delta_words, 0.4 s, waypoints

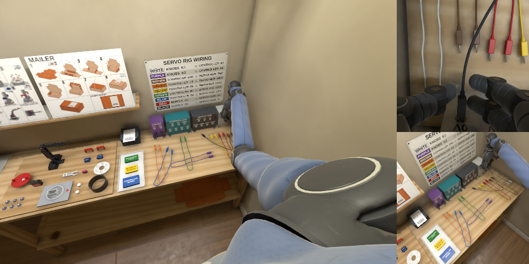R 221 841 969, -1 100 1, -97 0 -25, 13, tips 0 -19 177, 15 17 178, -15 17 178. Base. Head -34 45. Camera 943, 0 71 70, 100 0 0

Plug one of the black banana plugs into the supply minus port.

R right 0 tipaway 0 close 13t500506499i500492500m500496500 B500500500 E501500
